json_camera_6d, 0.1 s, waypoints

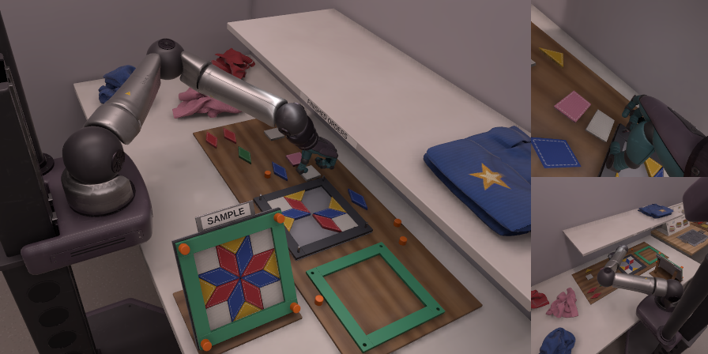R 136 -19 1302, -7 76 64, 86 -28 43, 32, tips 16 15 108, 16 79 108, 7 44 74, -10 41 65, -22 39 59. Base. Camera 851, 7 -77 -64
{"arm": {"position": [0.136, -0.019, 1.302], "rotation": [-0.502, -0.584, 0.638, 0.862, -0.276, 0.426], "gripper": 0.032, "thumb": [0.016, 0.015, 0.108], "index": [0.016, 0.079, 0.108], "middle": [0.007, 0.044, 0.074], "ring": [-0.010, 0.041, 0.065], "little": [-0.022, 0.039, 0.059]}, "base": [0.000, 0.000, 0.000]}

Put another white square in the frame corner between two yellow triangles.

{"arm": {"position": [0.126, -0.023, 1.328], "rotation": [-0.507, -0.578, 0.640, 0.859, -0.282, 0.426], "gripper": 0.031, "thumb": [0.016, 0.015, 0.108], "index": [0.016, 0.078, 0.108], "middle": [0.007, 0.043, 0.073], "ring": [-0.010, 0.040, 0.066], "little": [-0.022, 0.039, 0.059]}, "base": [-0.001, 0.000, 0.000]}
